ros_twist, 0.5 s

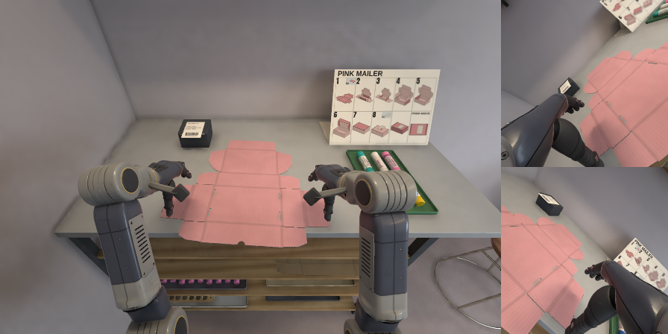R 504 -182 974, 18 -1 -98, 97 15 18, 96, tips 15 -12 123, 21 106 124, 4 106 125, -13 107 122, -28 104 102. L 516 193 974, 18 1 -98, -96 21 -18, 96, tips 15 12 123, 21 -106 124, 4 -106 125, -13 -107 122, -28 -104 102. Base. Head 0 42. Camera 118 0 1427, 74 0 -67, 0 -100 0

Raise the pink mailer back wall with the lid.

right_twist: {linear: {x: 0.144, y: -0.029, z: -0.085}, angular: {x: -0.17, y: 0.45, z: -0.08}}
right_gripper: {position: 0.096}
right_thumb: {thumb_x: 0.000, thumb_y: 0.000, thumb_z: 0.000}
right_index: {index_x: 0.000, index_y: 0.000, index_z: 0.000}
right_middle: {middle_x: 0.000, middle_y: 0.000, middle_z: 0.000}
right_ring: {ring_x: 0.000, ring_y: 0.000, ring_z: 0.000}
right_little: {little_x: 0.000, little_y: 0.000, little_z: 0.000}
left_twist: {linear: {x: 0.173, y: 0.055, z: -0.084}, angular: {x: 0.19, y: 0.42, z: -0.05}}
left_gripper: {position: 0.096}
left_thumb: {thumb_x: 0.000, thumb_y: 0.000, thumb_z: 0.000}
left_index: {index_x: 0.000, index_y: 0.000, index_z: 0.000}
left_middle: {middle_x: 0.000, middle_y: 0.000, middle_z: 0.000}
left_ring: {ring_x: 0.000, ring_y: 0.000, ring_z: 0.000}
left_little: {little_x: 0.000, little_y: 0.000, little_z: 0.000}
cmd_vel: {linear: {x: 0.000, y: 0.000}, angular: {z: 0.000}}
head: {pan: 0.00, tilt: 0.00}
